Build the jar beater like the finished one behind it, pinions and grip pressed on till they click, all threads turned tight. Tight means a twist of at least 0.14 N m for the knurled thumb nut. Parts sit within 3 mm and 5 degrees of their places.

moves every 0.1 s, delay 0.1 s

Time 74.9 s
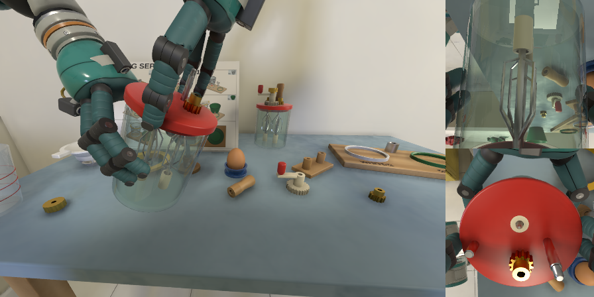C522 R487507303456590508507495600105t500439646i512561647m488561647e559401275 L477524304553584488521501598098t500561645i512445647m488445647e384468271 E494522

hold
hold
hold
L500498499
hold
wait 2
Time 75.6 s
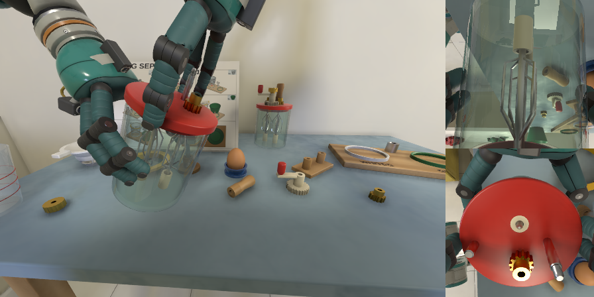C522 R487507303456590508507495600105t500439646i512561647m488561647e559401275 L478523304553584488521501598098t500561645i512445647m488445647e384468271 E494522

R490501502498500493500e484503503 L495503502498501493500
R480502505496500485500e466507506 L490507503497501486500
R475504506496501481500e459512508 L486510503496500484500
R476504505497501482500e462517510 L487509503497499484500t500465499
R482506504497500485500e468519511 L491510502497500486500
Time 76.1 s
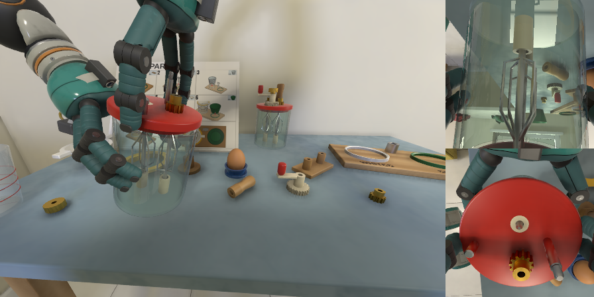C522 R480509305477597503507499600105t500439646i512561647m488561647e548404277 L474527305568571483522502598098t500561645i512445647m488445647e380474266 E494522

R487507503498500488500e475518510 L494509502498500488500
R488509502498500489500e476520510 L495510502498500489500
R489509502498500490500e478521510 L495510501497499490500
R493505501499500494500 L497505500498499493500
R498500500500500498500
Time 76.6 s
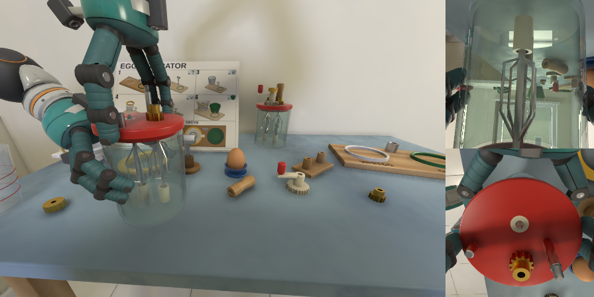C522 R473513306498600498508502600105t500439646i512561647m488561647e534414283 L471532306582554481521502598098t500561645i512445647m488445647e378485260 E494522

hold
hold
R499504500500499500500 L500502499501501499500
R499507500499499499500e501508507 L500505498
R499508500e500511509 L500505499500500499500
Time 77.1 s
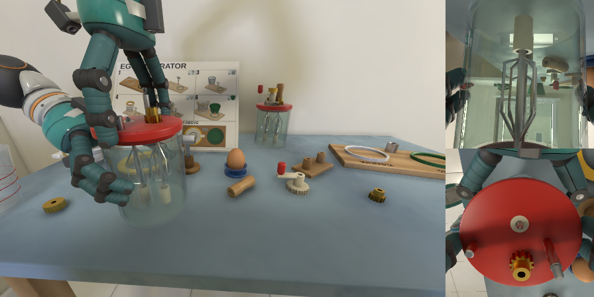C522 R473514306499600498507502600105t500439646i512561647m488561647e532415284 L471532306583552481522501598098t500561645i512445647m488445647e377487260 E494522

R500508500e502508507 L500504500
R500508499e502507506
R500505500e501506505
Re501504503
hold
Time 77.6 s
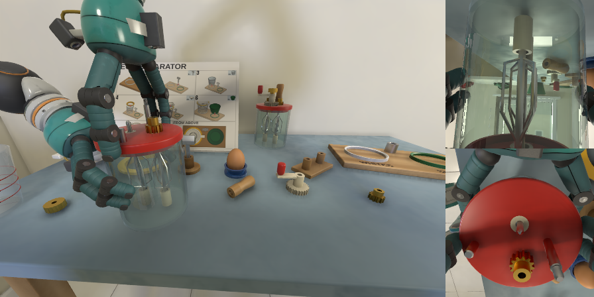C522 R473517307500600498507502600105t500439646i512561647m488561647e533420287 L471533306584551481522501598098t500561645i512445647m488445647e377488260 E494522

hold
hold
Rt500509501i500493501m500492501
Rt500501500i500500501m500500501e503505505
Rt500499500i500501500m500501500
R501503500t500497500i500502500m500502500e504505505
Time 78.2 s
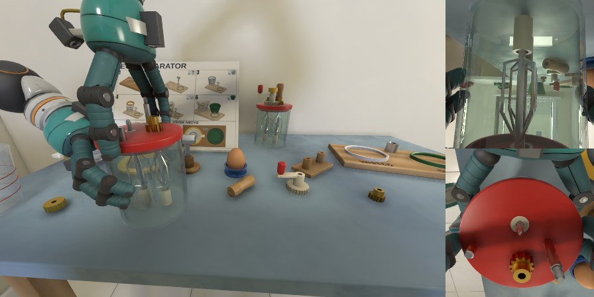C522 R473517307500600498507502600108t500438646i512563647m488563647e534420288 L472533306584551481522501598098t500561645i512445647m488445647e377488260 E494522

Rt500496500i500503500m500503500e503504504
R500498500t500492500i500508500m500508500
R500488500t500492500
R500478500t500495500m500504500
R500472500e511493499
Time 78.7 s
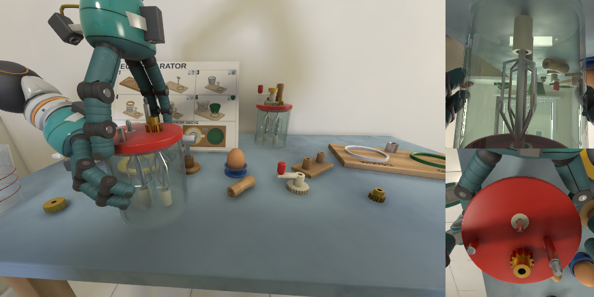C522 R473515306500600498507502600126t500428646i512571647m488571647e535421289 L472533306584551481522501598098t500561645i512445647m488445647e377488260 E494522

R500471500e512494500
R500471501
R502472501t500505500i500496500m500496500
R512481500t500512500i500488500m500488500
R524490501t500512500i500488500m500488500e526494502
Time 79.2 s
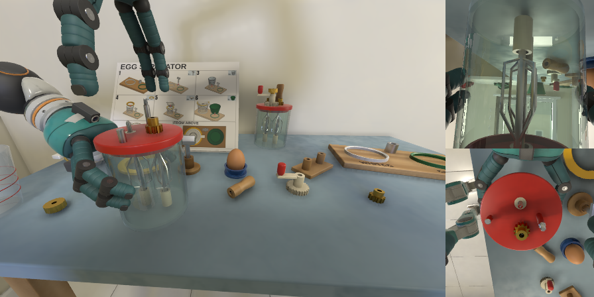C522 R474500306500600498507502600121t500431646i512569647m488569647e541417288 L472533306584551481522501598098t500561645i512445647m488445647e378488259 E494522

R540501502501500500500t500509500i500489500m500489500e540498506
R552511503502500500500t500505500i500489500m500489500e548499505
R558516503t500504500i500489500m500489500e550499501
R559519503501500500500t500505500i500489500m500489500e549501498
R558521503501500499500t500507500i500489500m500489500e548503496
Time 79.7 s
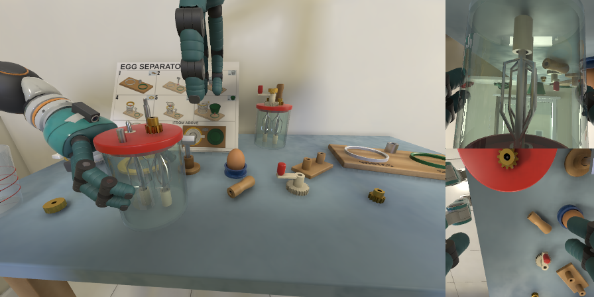C522 R499503307499600500507500600089t500444646i512550647m488550647e562415289 L471533306584551481522501598098t500561645i512445647m488445647e377488259 E494522

R558522503501500499500t500508500i500489500m500489500e547506494
R557522503t500509500i500488500m500488500e546508492
R558523502501500500500t500509500i500488500m500488500e552517492
R557522503t500509500i500489500m500489500e553522490
R557524503501500499500t500508500i500495500m500495500e550524487
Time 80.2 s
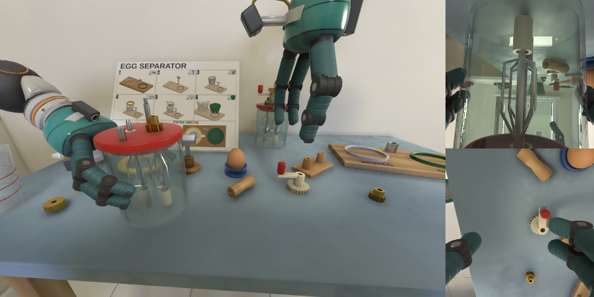C522 R531515308499600502507498600060t500456646i512533647m488533647e589420285 L472533306584551481522501598098t500561645i512445647m488445647e377488260 E494522

R556525503502499499500t500511500i500496500m500496500e550528483
R556524503i500499500m500499500e548529478
R555523503501500500500t500504499i500495499m500495499e544529474
R553523502501500499500t500504500i500499500m500499500
R542519502502500499500t500505499i500497499m500497499
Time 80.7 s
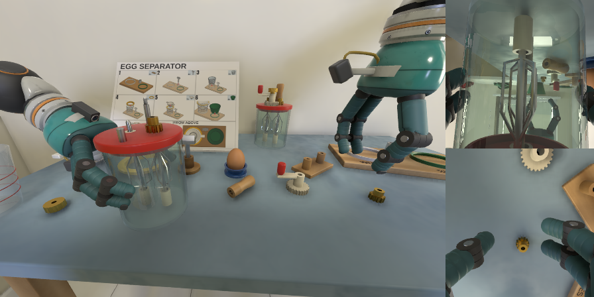C522 R561529309499600504506496600043t500467646i512527647m488527647e616435274 L471533306584551481522501598098t500561645i512445647m488445647e377488259 E494522

R530514501t500511498i500494499m500494499e519515482
R516507501t500502500i500501500m500501500e511511490
hold
hold
hold
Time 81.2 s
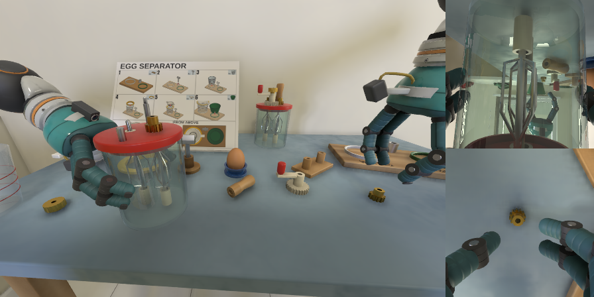C522 R572533310500600506506494600037t500472645i512526646m488526646e625441266 L471533306584551481522501598098t500561645i512445647m488445647e377488260 E494522

Rt500499500
hold
R500505500t500505500i500495500m500495500
R500513500
R500518499t500505500i500495500m500495500
R500518499t500505500i500495500m500495500
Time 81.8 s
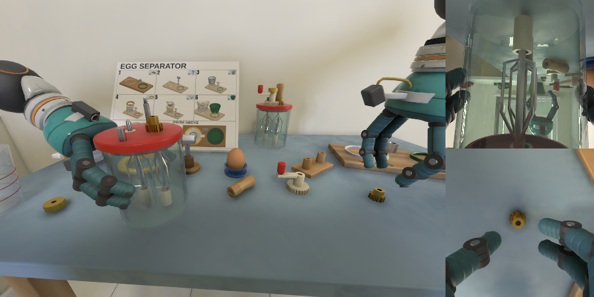C522 R572536310500600506506494600032t500475646i512524646m488524646e625442267 L472533306584551481522501598098t500561645i512445647m488445647e377488260 E494522

R500513500t500504499i500498499m500498499
R500506500t500502500i500498500m500498500
Rt500505498i500497499m500497499
Rt500500501i500499501m500499501
Rt500505499i500497500m500497500
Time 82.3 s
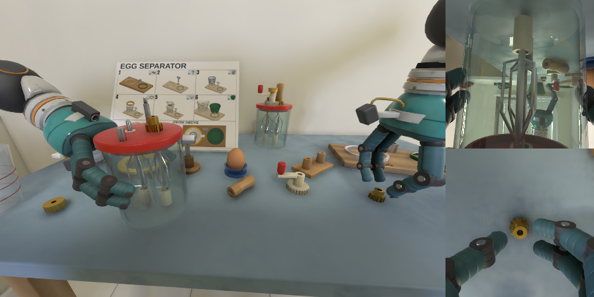C522 R572541309500600506506494600022t500480645i512520646m488520646e624444269 L472533306584551481522501598098t500561645i512445647m488445647e377488260 E494522

R500503500t500498501i500500501m500500501
R500507500
R500509500i500501500m500501500
R500509500
R500507501t500505500i500495500m500495500
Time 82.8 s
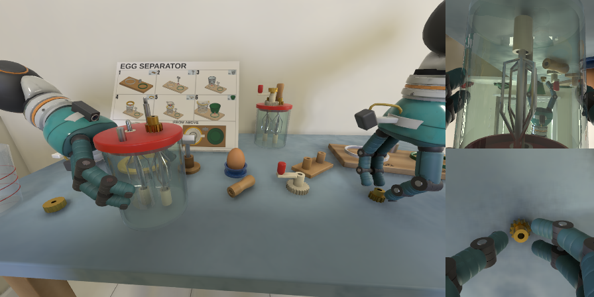C522 R572544309500600506506494600021t500480645i512519647m488519647e623444270 L472533306584551481522501598098t500561645i512445647m488445647e377488260 E494522

hold
Rt500505500i500495500m500495500
Rt500505500i500494500m500494500
Rt500501500i500499500m500499500
Rt500505499i500496499m500496499
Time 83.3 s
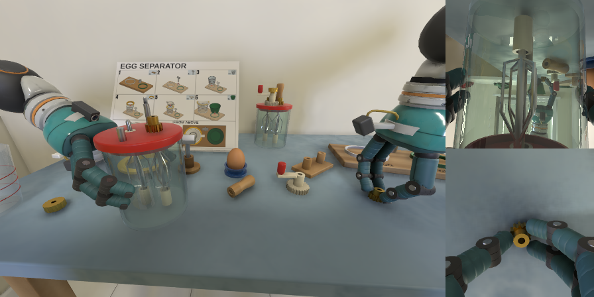C522 R572545310500600506506494600010t500486646i512513647m488513647e623445271 L472533306584551481522501598098t500561645i512445647m488445647e377488260 E494522

R500499500t500510496i500492497m500492497
R500498500t500515493i500488495m500488495
R500493500t500511495i500491496m500491496
R500487500i500490496
R500482500m500491496
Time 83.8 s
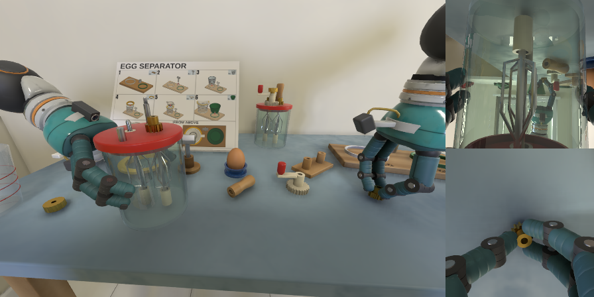C522 R572544310500600506506494600003t500491644i512511646m488510646e623445271 L472533306584551481522501598098t500561645i512445647m488445647e377488260 E494522

R500480500
R501483500
R500492500 Lt500464500i500526499
hold
hold
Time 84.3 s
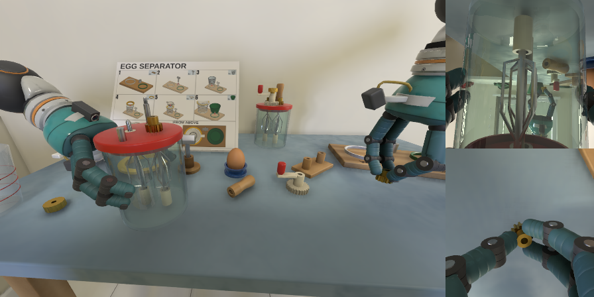C522 R572536309500600506506494600003t500490644i512510646m488510646e625443267 L471533306584551481522501598098t500561645i512445647m488445647e377488260 E494522

hold
R492489500500499500500
R482477500500497500500e492489505
R467470499500494500500e486484512
R456469498500491500500e479482519
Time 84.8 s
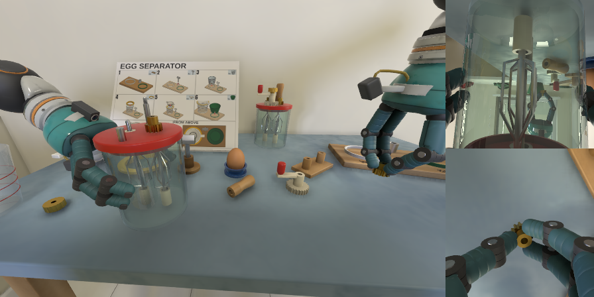C522 R569531310500600506504494600003t500490644i512510646m488510646e624441268 L471533306584551481522501598098t500561645i512445647m488445647e377488259 E494522

R450469498501490500500e472481523
R448470497501490500500e467481524
R446472497500489500500e463482525
R445474498500489501500e460482523
R444475498501489501500e457481520
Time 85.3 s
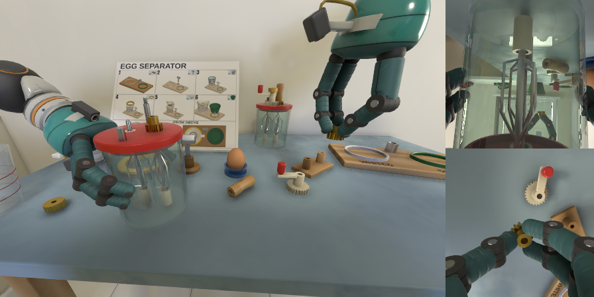C522 R542515308499600507485493599003t500490644i512510646m488510646e608431280 L471533306584551481522501598098t500561646i512445647m488445647e377488260 E494522

R444476498501489501500e455484518
R444478498500489501500e454487516
R444480498500489501500e453490514
R442482497501489501500e451491511
R442484497501489501500
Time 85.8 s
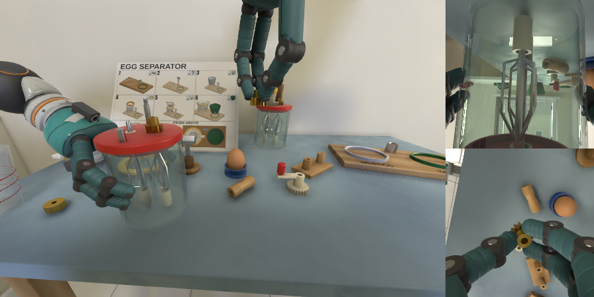C522 R511502308497600507465492593003t500490644i512510646m488510646e583422290 L472533306584551481522501598098t500560646i512445647m488445647e377488259 E494522

R441488498501488501500
R441492498501488501500t500509497m500490496
R444502498501489501500e449506504
R450511498500490501500e453509502
R467520498500494501500t500511495i500488495m500489495e468512503
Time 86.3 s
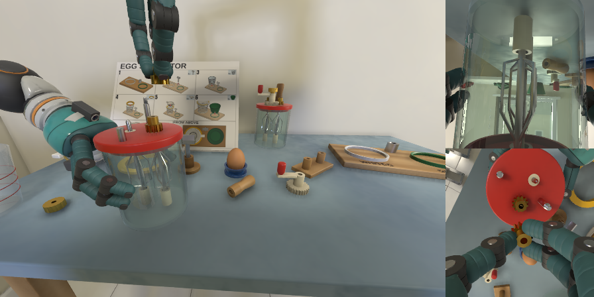C522 R479497307494600508446490584003t500490645i512510646m488510646e555423294 L472533306584551481522501598098t500560646i512445647m488445647e377488260 E494522

R484523499500497501500t500509496i500490496m500491496e483512504
R495515501t500507497i500492496m500493497e494509504
R499505501t500505498i500492497
R500500500
R500500500501500500500
